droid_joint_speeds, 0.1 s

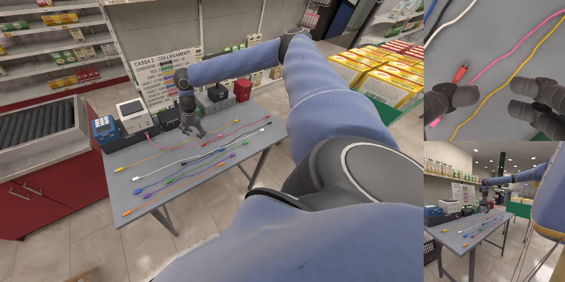R joints 90 52 -106 112 -76 -12 122, 690 -334 85, 7 -7 -100, 89 46 3, 32, tips 0 -28 159, 15 26 160, -15 27 160. Torso joints 841. Base. Head -36 50. Camera 120 -53 773, 52 -38 -77, -59 -81 0

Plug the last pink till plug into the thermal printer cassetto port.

[-0.05, 0.40, 0.07, 0.00, -0.09, 0.01, 0.55, 0.79, 0.000, 0.000, 0.000, 0.000, 0.000, 0.000, 0.000, 0.000, 0.000, 0.000, 0.000, 0.000, 0.00, 0.00, 0.00]
